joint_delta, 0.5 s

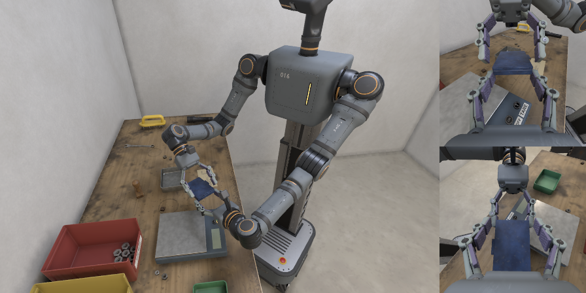R joints 16 17 99 68 -92 -59, 528 -118 151, 18 78 -60, 97 -26 -4, 85. L joints 38 -11 46 67 -96 84, 532 -98 116, -26 -94 -24, -97 26 3, 71. Torso joints 825. Camera 935 306 766, -62 -52 -59, -63 78 -3

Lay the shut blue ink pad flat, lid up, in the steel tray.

R499497496496502496473 L500500499501500500487
